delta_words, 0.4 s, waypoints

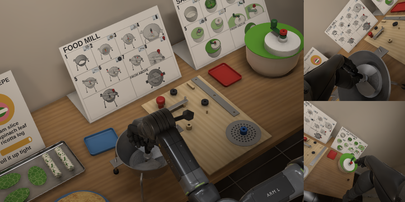R 458 907 1306, 0 100 0, -41 0 91, 96, tips 15 -12 123, 21 106 124, 4 106 125, -13 107 122, -28 104 102. L -85 1182 1026, -7 100 -1, 42 2 -91, 9, tips 16 -35 125, 21 -61 125, 3 -57 126, -13 -53 121, -28 -54 109. Base. Camera 1350, -4 70 72, 100 6 0

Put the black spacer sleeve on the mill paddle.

R right 0 L right 1 down 13 tipaway 0 close 9t500491497i500505498m501505498r500500500l500499500 B500500500
